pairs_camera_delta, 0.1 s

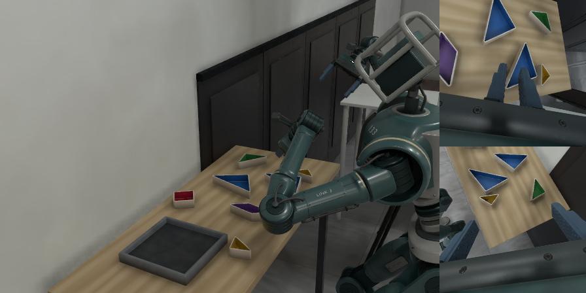R 432 -228 1846, -66 75 0, -66 -57 48, 110. L 200 15 1573, -27 39 88, 69 -56 46, 19. Base. Camera 841, -3 -92 -39

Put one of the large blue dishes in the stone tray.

R: position x=+0 y=+0 z=+0 rotation rx=+0.0 ry=+0.0 rz=+0.0 | L: position x=+17 y=+12 z=+50 rotation rx=-3.8 ry=-6.3 rz=-2.7 grip=-1 | base forward=+0 left=+0 turn_left=+0.0
